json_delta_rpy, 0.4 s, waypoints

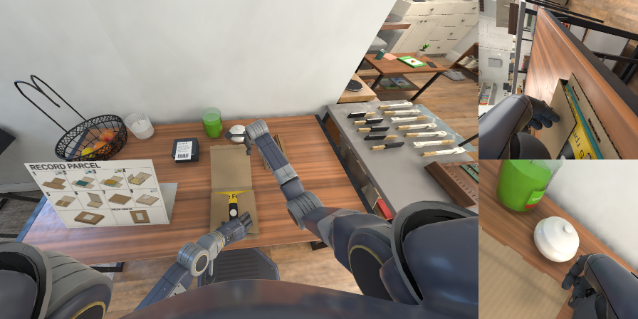R 594 -92 88, -9 0 -100, 100 -1 -9, 27, tips 17 18 107, 16 76 107, 6 43 74, -10 40 66, -22 39 59. L 260 -6 29, 62 -4 -78, -1 100 -6, 81, tips 12 1 126, 19 -95 126, 4 -95 125, -12 -99 121, -28 -98 105. Base. Camera 104 -7 711, 57 -5 -82, -9 -100 0

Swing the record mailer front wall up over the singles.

{"right": {"position": {"x": -62.4, "y": 1.2, "z": 75.2}, "rotation": {"roll": 0.0, "pitch": 0.7, "yaw": 0.2}, "grip": 0.25, "thumb": {"thumb_x": 0.1, "thumb_y": -0.1, "thumb_z": 0.0}, "index": {"index_x": 0.7, "index_y": -6.6, "index_z": -1.6}, "middle": {"middle_x": 0.0, "middle_y": 0.0, "middle_z": 0.1}, "ring": {"ring_x": -0.1, "ring_y": 0.1, "ring_z": 0.6}, "little": {"little_x": 0.4, "little_y": 0.0, "little_z": 0.5}}, "left": {"position": {"x": 0.8, "y": 1.1, "z": -4.3}, "rotation": {"roll": 0.4, "pitch": 0.2, "yaw": 0.2}, "grip": 0.69, "thumb": {"thumb_x": 3.0, "thumb_y": -2.6, "thumb_z": 0.9}, "index": {"index_x": 1.0, "index_y": 2.8, "index_z": 0.6}, "middle": {"middle_x": 0.0, "middle_y": 0.2, "middle_z": 0.0}, "ring": {"ring_x": -0.1, "ring_y": 0.0, "ring_z": 0.0}}, "base": {"forward": -0.2, "left": 0.2, "turn_left": 0.0}}
